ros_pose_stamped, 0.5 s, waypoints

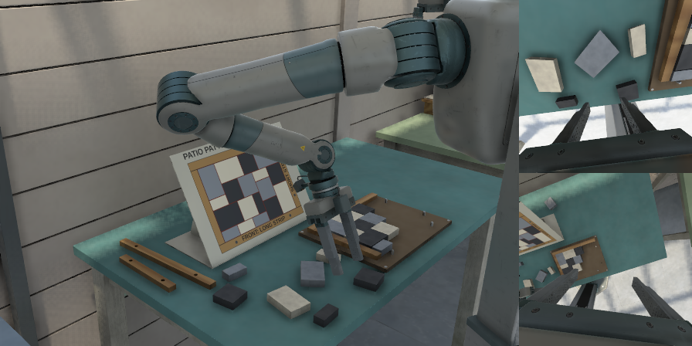R 498 -156 1358, 0 0 -100, 0 -100 0, 128. L 176 268 959, -35 -20 -92, 48 -88 1, 73. Base. Camera -787 847 1628, 87 -32 -38, -35 -94 1
right_pose: {position: {x: 0.4981, y: -0.1565, z: 1.3585}, orientation: {x: 1.000, y: 0.000, z: -0.001, w: 0.000}}
right_gripper: {position: 0.1280}
left_pose: {position: {x: 0.1762, y: 0.2680, z: 0.9589}, orientation: {x: 0.949, y: 0.239, z: -0.198, w: 0.054}}
left_gripper: {position: 0.0734}
base: {forward: 0.0000, left: 0.0000, turn_left: 0.000}

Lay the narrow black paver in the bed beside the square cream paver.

right_pose: {position: {x: 0.4984, y: -0.1572, z: 1.3585}, orientation: {x: 1.000, y: 0.000, z: -0.001, w: 0.001}}
left_pose: {position: {x: 0.1044, y: 0.3564, z: 0.9509}, orientation: {x: 0.949, y: 0.239, z: -0.200, w: 0.052}}
base: {forward: -0.0001, left: -0.0001, turn_left: 0.000}
